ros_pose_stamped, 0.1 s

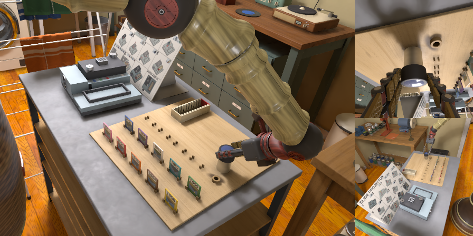R 735 -103 87, 1 71 -71, -100 1 0, 50. Base. Camera 226 -590 671, 44 69 -58, 87 -48 10
pose: {position: {x: 0.7352, y: -0.1032, z: 0.0865}, orientation: {x: -0.649, y: 0.658, z: 0.269, w: 0.271}}
gripper: {position: 0.0499}
base: {forward: 0.0000, left: 0.0000, turn_left: 0.000}

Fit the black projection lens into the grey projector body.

pose: {position: {x: 0.7350, y: -0.1033, z: 0.1001}, orientation: {x: -0.649, y: 0.658, z: 0.269, w: 0.271}}
gripper: {position: 0.0398}
base: {forward: 0.0000, left: 0.0001, turn_left: 0.000}
